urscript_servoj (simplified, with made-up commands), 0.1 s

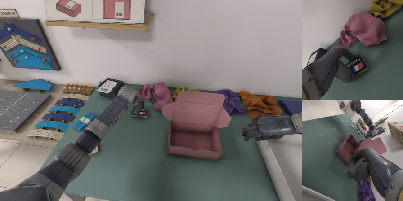R joints 57 55 -42 68 86 -105 -96, 502 -334 925, 26 17 -95, -4 99 16, 31, tips 15 24 125, 24 70 125, 6 70 125, -10 41 65, -22 40 59. L joints 17 51 -46 58 20 -63 24, 678 154 821, 0 0 -100, -100 0 0, 51, tips 15 -13 124, 24 -80 125, 6 -80 125, -10 -40 58, -22 -40 53. Torso joints 553. Base. Head 8 42. Camera 117 11 1421, 73 10 -67, 14 -99 0
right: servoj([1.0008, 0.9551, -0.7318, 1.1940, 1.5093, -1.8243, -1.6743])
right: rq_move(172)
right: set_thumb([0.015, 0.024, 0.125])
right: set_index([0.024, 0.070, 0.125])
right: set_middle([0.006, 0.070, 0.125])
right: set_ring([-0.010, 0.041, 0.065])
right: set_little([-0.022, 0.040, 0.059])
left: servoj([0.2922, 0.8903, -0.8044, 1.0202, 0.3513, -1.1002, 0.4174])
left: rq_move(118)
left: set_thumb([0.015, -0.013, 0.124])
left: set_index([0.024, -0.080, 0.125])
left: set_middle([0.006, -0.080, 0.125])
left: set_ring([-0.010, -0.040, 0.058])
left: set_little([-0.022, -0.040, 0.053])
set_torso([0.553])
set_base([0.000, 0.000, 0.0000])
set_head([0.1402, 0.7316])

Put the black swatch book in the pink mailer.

right: servoj([1.0019, 0.9531, -0.7325, 1.1947, 1.5084, -1.8237, -1.6759])
right: rq_move(173)
right: set_index([0.024, 0.071, 0.125])
right: set_little([-0.021, 0.040, 0.059])
left: servoj([0.3121, 0.9326, -0.8131, 1.0983, 0.3802, -1.1969, 0.4311])
left: rq_move(157)
left: set_thumb([0.016, -0.028, 0.122])
left: set_index([0.024, -0.072, 0.124])
left: set_middle([0.006, -0.072, 0.123])
left: set_ring([-0.010, -0.041, 0.057])
left: set_little([-0.021, -0.041, 0.052])
set_torso([0.554])
set_base([0.000, 0.000, 0.0001])
set_head([0.1391, 0.7313])
